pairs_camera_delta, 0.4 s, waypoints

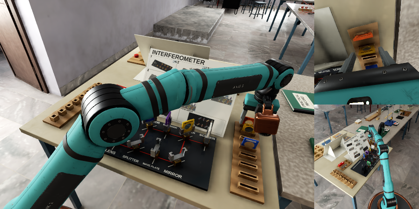R 386 76 752, -3 79 61, 93 24 -27, 68. Base. Camera 580, 3 -79 -61

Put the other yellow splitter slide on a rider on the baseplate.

position x=-1 y=+15 z=+11 | base forward=+0 left=-1 turn_left=+0.0
